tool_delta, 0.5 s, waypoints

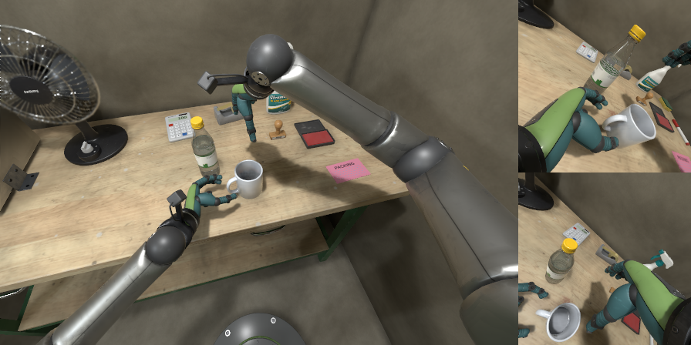R -36 353 447, 0 100 0, -37 0 93, 96, tips 15 -12 123, 21 106 124, 4 106 125, -13 107 122, -28 104 102. L -98 506 350, 77 36 53, 60 -14 -79, 67, tips 14 -6 124, 24 -88 126, 7 -88 125, -10 -40 65, -21 -39 60. Camera 566, 0 78 63, 100 0 0

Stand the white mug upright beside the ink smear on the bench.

R500500500 L527505448500500500517t500509500i500492500m500492500r500499501l500500500
